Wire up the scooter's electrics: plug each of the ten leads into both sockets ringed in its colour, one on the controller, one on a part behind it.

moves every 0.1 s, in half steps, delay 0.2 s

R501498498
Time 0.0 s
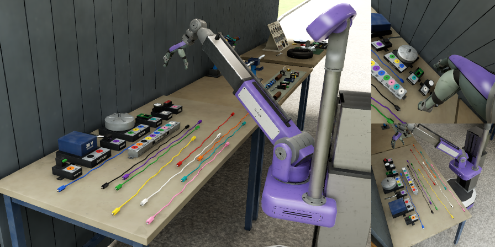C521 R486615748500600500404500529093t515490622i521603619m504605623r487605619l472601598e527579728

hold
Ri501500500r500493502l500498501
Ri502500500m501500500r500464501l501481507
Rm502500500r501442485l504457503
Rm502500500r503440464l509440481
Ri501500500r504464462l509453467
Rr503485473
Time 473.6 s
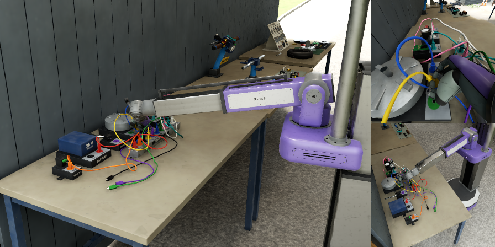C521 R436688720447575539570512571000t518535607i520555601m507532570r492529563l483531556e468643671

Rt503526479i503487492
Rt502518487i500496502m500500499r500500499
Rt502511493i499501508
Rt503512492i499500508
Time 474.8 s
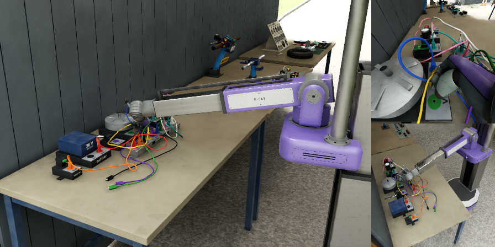C521 R436688720447575539570512570000t515554600i523538590m507532570r492529563l482531556e468644671

hold
Ri500499501
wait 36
Rt505510489
Rt504505494i498505505m500500503r500500502l500500502
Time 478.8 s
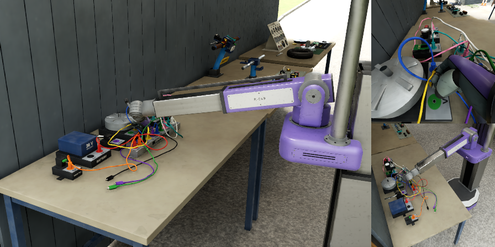C521 R436688720447575539570512570000t515554600i523537591m507532570r492529563l482531556e468644671

Rt502490502i496519512m500501506r500501506l500500509
Rt502475505i495530514m500503510r499502512l500501509
Rt501474505m500502509l500501510
Rt503477503i495525512r499501506
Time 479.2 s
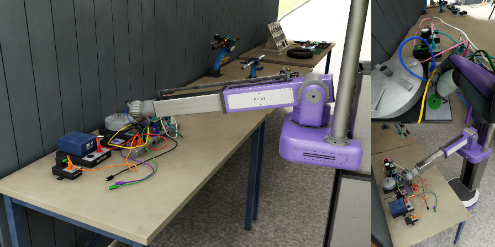C521 R436688720447575539570512570000t514551601i522541592m507533573r492529568l482531561e468644671

Rt502486500i498513505m500501503r500501503
Rt501493499i498513505m499501503r500501502l501501502
Rt500498498i497513504m499501503l501501502
Rt501501499i497515505m500501503l500501502
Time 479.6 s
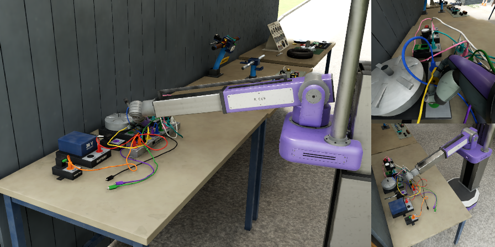C521 R435688719447575539570512571009t516524605i519561602m507535581r491531577l482531569e468643670

Rt501503500i497516505m500501503
R508494503i497516505
R513484500i497517505m500500502
R515468494t500501500i497512503
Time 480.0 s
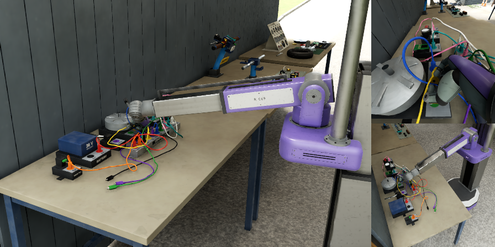C521 R435688719447575539570512571010t517525604i518564603m506536585r491532578l482532570e467643670

R517456485i499504501m500500501
R518450483i501493499
R518452483i501490498
R515460487i501491498
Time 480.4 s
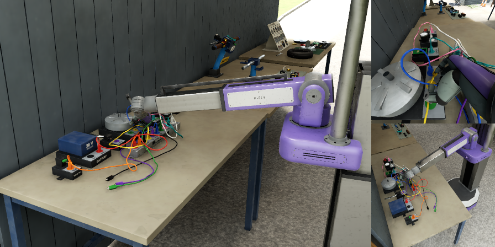C521 R438681717447575539570512570017t517526604i516580608m506536587r491532578l482532570e470638669

R511468489
R506482495
hold
hold
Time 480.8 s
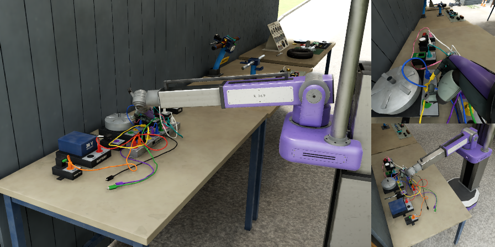C521 R441674714447575539570512571012t517526604i517570606m506536587r491532578l482532570e473631666

hold
R503494500t500498500i500498499
R503490500t500501500
R503486500500498497500t500502500i500498500
R500486500501494496500t500503499i501495498m500500499r500499498l501500499
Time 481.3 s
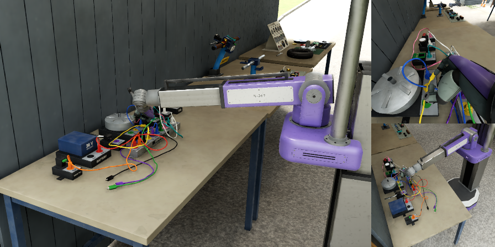C521 R441673714447575539570512570012t517526604i517569605m506536587r491532578l482532570e474630666

R495488496503484490500t501500500i500499500m500501500r500500499l501500500
R493492492503476482500t500502499i500497499m500500499
R489496489505466474500t500500501i500502501m500500501
R484496488506458466500
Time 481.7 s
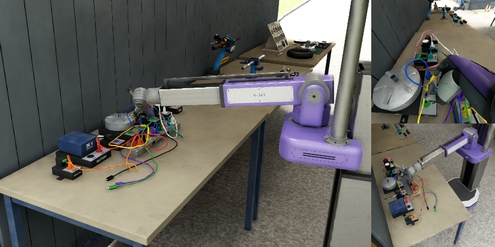C521 R440671714449578536565507576008t518528604i518566604m506536586r491531578l482532570e474629665

R481496485508448460500
R479496484510442457500
R481496483509442456500
R478496483509442456500
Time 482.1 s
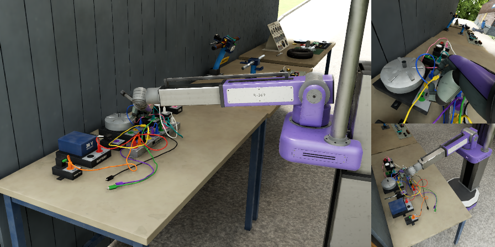C521 R437671710461588525536489593008t517528604i518567605m506536587r491532578l482532570e474628664

R476496482510440455500
R476496482510440455500
R478496483508440453500
R478496483508440453500
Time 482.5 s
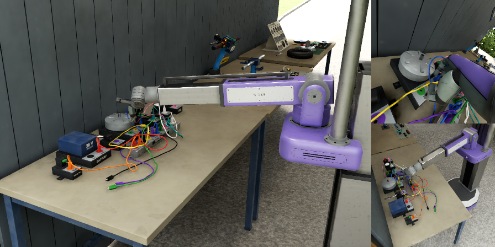C521 R432671706482596520489478597009t517528604i518567605m506536587r491532578l482532570e473626663

R476496482510440455500
R476496482509440456500
R478496483508446460500
R481498485507452465500
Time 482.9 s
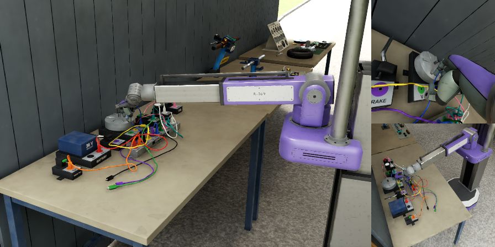C521 R428671702506597525443483580009t517528604i518567605m506536587r491532578l482532570e469624663

R487500487505462471500
R492502491504472478500
R495508496503482487500
R498514499500490493500
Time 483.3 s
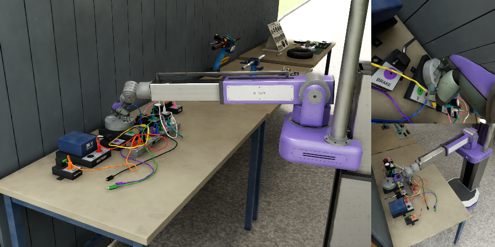C521 R424671700519592533418496557009t517528604i518567605m506536587r491532578l482532570e464622663

R500514500
R503510500
R503504500500500500500
hold
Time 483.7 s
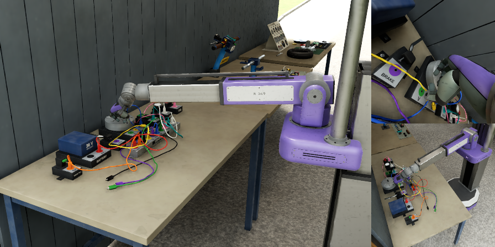C521 R424674699522591536414500552009t517528604i518567605m506536587r491532578l482532570e463623663

hold
R502514501
R500534503
R502550504
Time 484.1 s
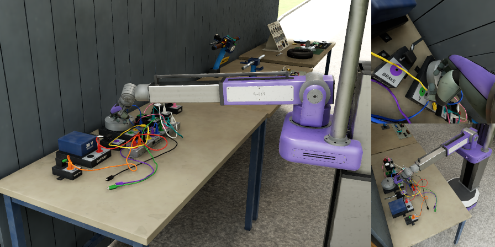C521 R424674699522591536414500552009t517528604i518567605m506536587r491532578l482532570e463624663

R503556502
R502548501
R502536501
R503524500
